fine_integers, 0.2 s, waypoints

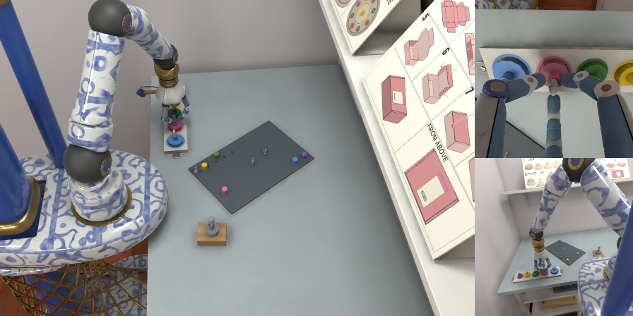R 253 369 60, 0 0 -100, 49 87 0, 24, tips 0 -20 146, 17 10 146, -18 10 146. Base. Camera 337 -819 1220, 7 65 -76, 99 -10 0
25299,36868,6010,8014,30356,2,2412,0,-1998,14611,1669,977,14635,-1808,1042,14616,0,0,0

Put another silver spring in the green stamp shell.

25343,36832,6734,8014,30355,3,2938,0,-2262,14606,2004,1154,14630,-1973,1130,14623,9,-11,-6
